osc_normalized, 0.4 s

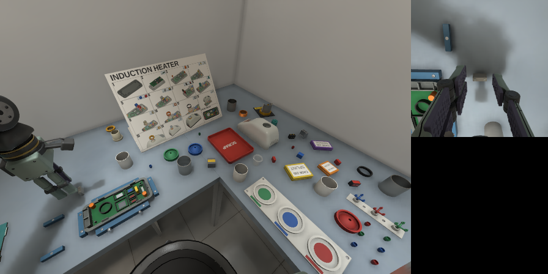R 583 281 64, 0 0 -100, 96 27 0, 38. Base. Camera 234 -27 468, 69 -24 -68, -32 -95 0

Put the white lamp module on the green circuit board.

[0.014, -0.040, -0.120, 0.000, 0.000, 0.000, 0.37, 0.000, 0.000, 0.000]
